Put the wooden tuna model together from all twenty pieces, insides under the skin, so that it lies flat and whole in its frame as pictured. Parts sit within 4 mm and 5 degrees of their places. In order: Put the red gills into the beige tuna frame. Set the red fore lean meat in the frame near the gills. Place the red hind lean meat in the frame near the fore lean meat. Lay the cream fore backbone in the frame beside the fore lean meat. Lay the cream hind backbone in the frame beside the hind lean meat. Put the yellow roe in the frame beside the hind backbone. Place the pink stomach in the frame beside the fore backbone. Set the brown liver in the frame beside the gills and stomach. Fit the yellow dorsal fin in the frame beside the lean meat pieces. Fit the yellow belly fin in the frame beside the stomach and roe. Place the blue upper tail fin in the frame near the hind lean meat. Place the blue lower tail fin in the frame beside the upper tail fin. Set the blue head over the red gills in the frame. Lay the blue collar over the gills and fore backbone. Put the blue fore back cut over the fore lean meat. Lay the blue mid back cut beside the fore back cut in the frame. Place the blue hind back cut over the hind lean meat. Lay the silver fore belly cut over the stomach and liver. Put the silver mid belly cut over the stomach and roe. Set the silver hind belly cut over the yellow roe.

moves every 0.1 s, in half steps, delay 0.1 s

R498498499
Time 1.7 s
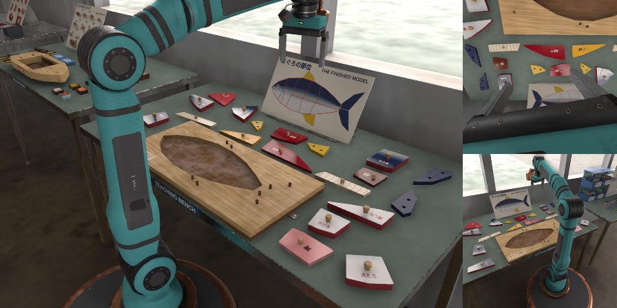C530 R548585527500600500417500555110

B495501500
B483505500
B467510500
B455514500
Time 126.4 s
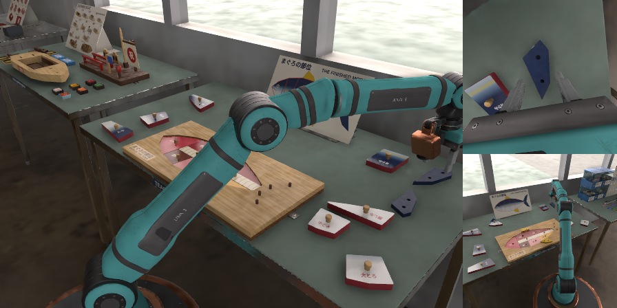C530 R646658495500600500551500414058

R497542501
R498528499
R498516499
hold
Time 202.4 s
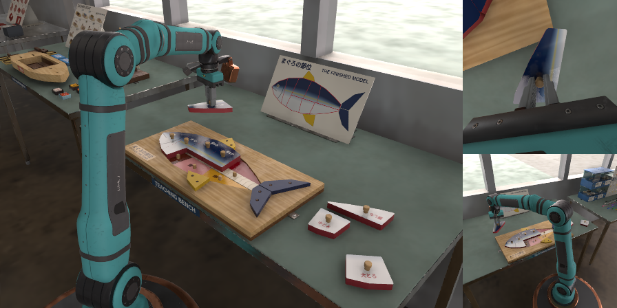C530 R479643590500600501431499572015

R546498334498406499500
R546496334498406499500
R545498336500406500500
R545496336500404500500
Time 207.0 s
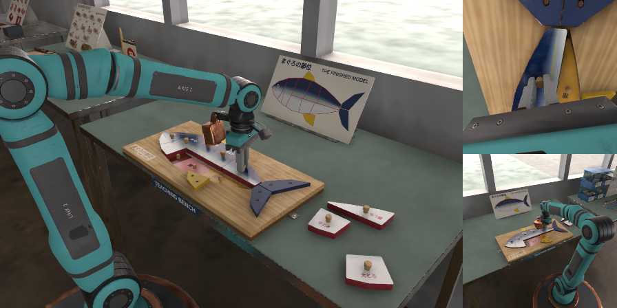C530 R504656499500600500449500414015

hold
hold
R498500499500500500517
hold
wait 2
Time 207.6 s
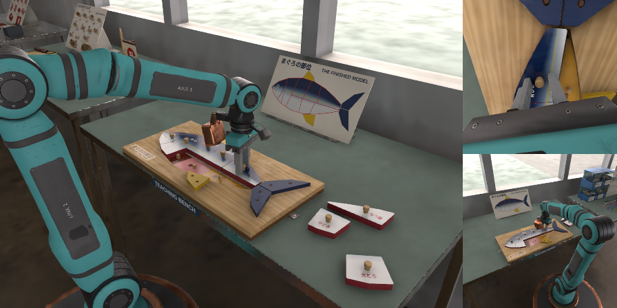C530 R504656499500600500449500414032

R499488497
R499472497
R503460493
R509454484
R522460464
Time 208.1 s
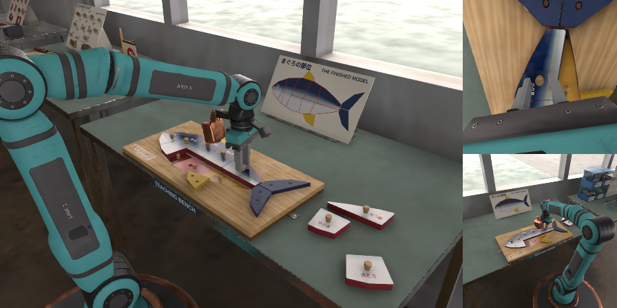C530 R504653499500600500449500414032

R540468437500502500500
R559478410
R574486388
R585492373500502500500
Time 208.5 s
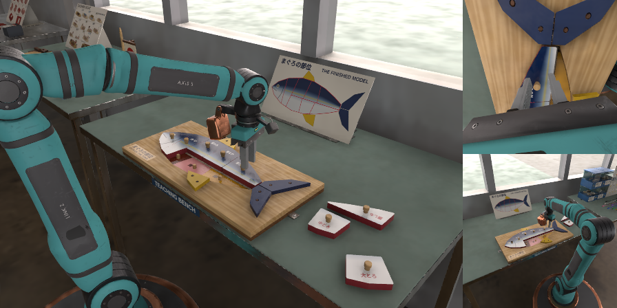C530 R510648489499600500448500414032

R589496364
R591498361498504499500
R591500361
R591498361
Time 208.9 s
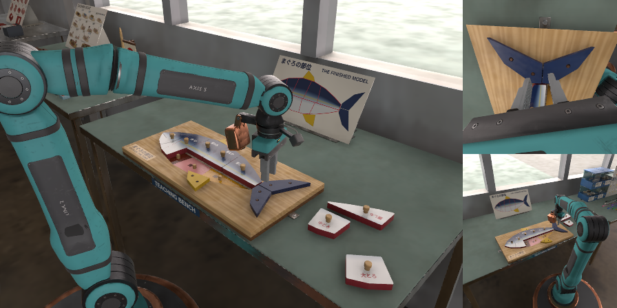C530 R522647471499600501448500415032

R591498361499504497500
R591500361
R591498361
R591500361498502499500
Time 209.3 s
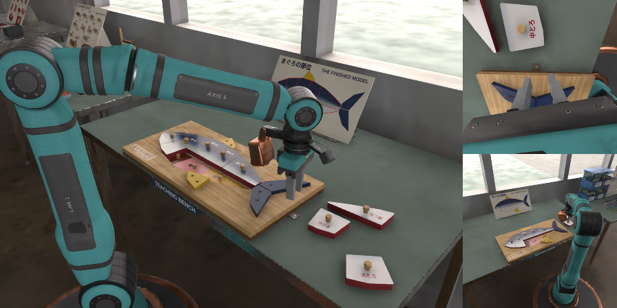C530 R537647450499600501446501416032

R591498361
R591502361498504499500
R591506361
R588514366
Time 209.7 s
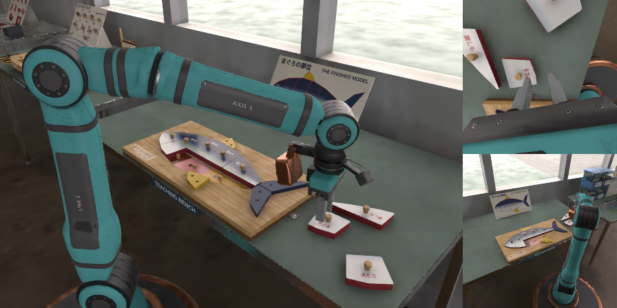C530 R551647429499600501445501416032

R582520376496502498500
R569524397
R549522423498502499500
R530518452
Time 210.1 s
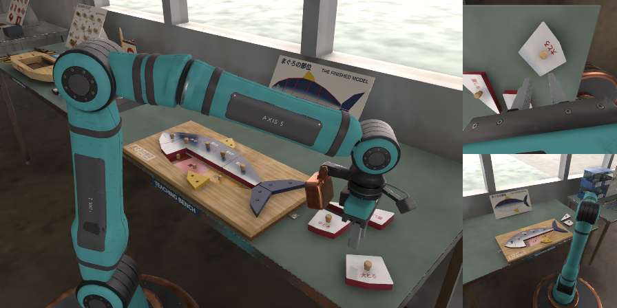C530 R565650409499600501444500417032

R514510473
R505504489
R502500496498500499500
hold
